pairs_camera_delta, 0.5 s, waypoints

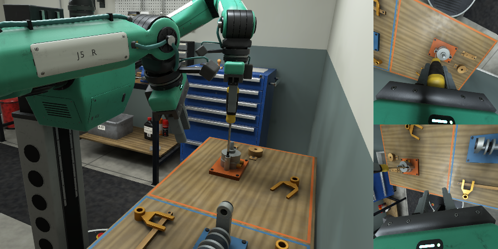R -9 13 596, 23 77 60, -18 64 -75, 32. L 124 -50 765, -2 95 31, 21 -30 93, 29. Base. Camera 398, 4 -95 -32

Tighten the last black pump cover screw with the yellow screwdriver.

R: position x=+1 y=+0 z=+1 rotation rx=-0.1 ry=+0.0 rz=+0.2 | L: position x=+1 y=+3 z=+1 rotation rx=-1.8 ry=+48.1 rz=+16.3 grip=-29 | base forward=+0 left=+0 turn_left=+0.0
